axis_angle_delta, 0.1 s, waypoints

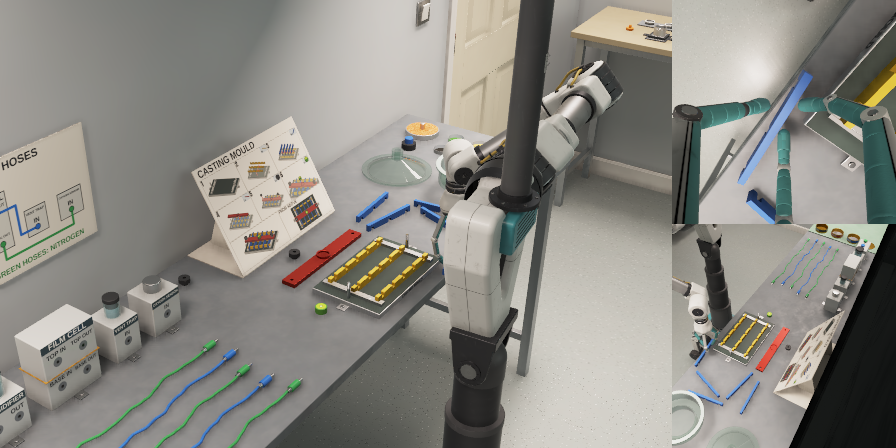R 273 -546 25, 0 0 -100, 100 1 0, 36, tips 0 -24 199, 21 13 199, -21 12 199. Base. Camera -418 1357 1298, 41 -76 -51, -88 -48 0

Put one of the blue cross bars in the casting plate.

position: 0.0 0.0 -0.3; rotation: -0.08 -0.92 -0.39 0.6; thumb: 0.0 -0.1 0.0; index: 0.1 0.0 0.0; middle: 0.0 0.0 0.0
base: 0.1 0.0 0.0
